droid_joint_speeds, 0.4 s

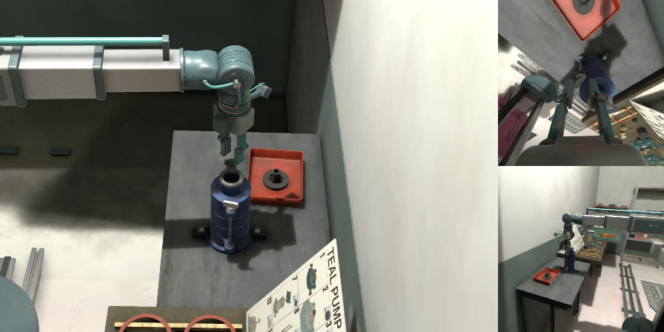R joints -4 89 125 125 0 -89 135, 758 55 176, 0 0 -100, 76 -65 0, 26. Torso joints 706. Base. Camera 745 -977 1252, 3 68 -73, 100 0 4

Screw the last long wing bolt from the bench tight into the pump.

[0.00, 0.00, 0.000, 0.000, 0.00, 0.01, -1.99, 0.73, 0.000, 0.000, 0.000, 0.000]
